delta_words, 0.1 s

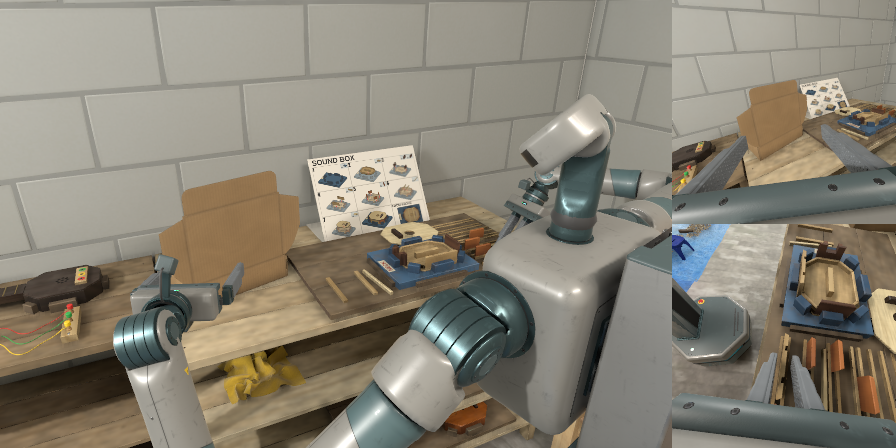R 492 676 1283, -51 83 -22, -40 0 92, 25. L -258 448 777, 1 17 98, 100 -3 -1, 128. Base. Camera 737, -1 41 91, 100 2 0

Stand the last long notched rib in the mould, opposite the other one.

R left 1 close 25 B500500500
